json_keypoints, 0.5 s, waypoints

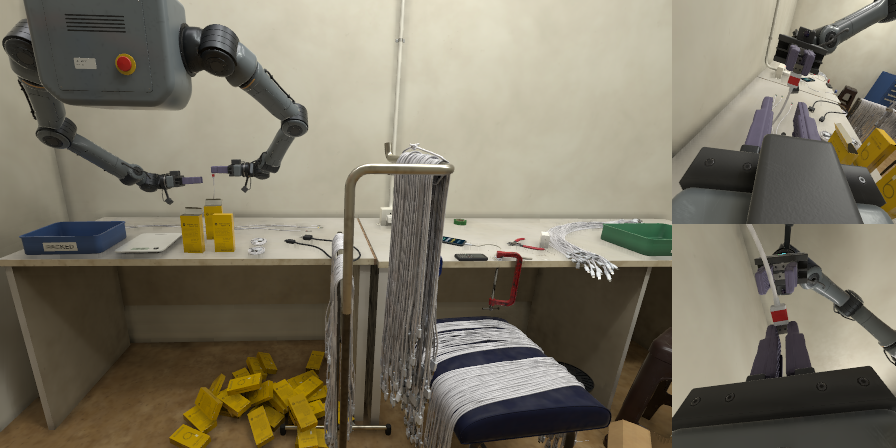R 511 -58 271, 0 100 0, -100 0 0, 11. L 514 17 223, 11 -99 5, -99 -10 10, 28. Base. Camera -985 -529 440, 96 -5 -27, -4 -100 2
{"right": {"points": [511.6, -178.5, 271.0, 527.0, -58.4, 271.3, 495.8, -58.5, 271.3]}, "left": {"points": [500.9, 135.7, 217.2, 490.3, 14.1, 225.7, 537.5, 19.0, 220.8]}, "base": [0.0, 0.0, 0.000]}

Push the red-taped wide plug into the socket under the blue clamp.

{"right": {"points": [511.8, -178.8, 271.2, 521.6, -58.8, 271.5, 501.6, -58.9, 271.4]}, "left": {"points": [510.9, 73.0, 205.5, 488.4, -44.4, 231.3, 536.1, -43.9, 231.1]}, "base": [0.0, -0.1, 0.000]}
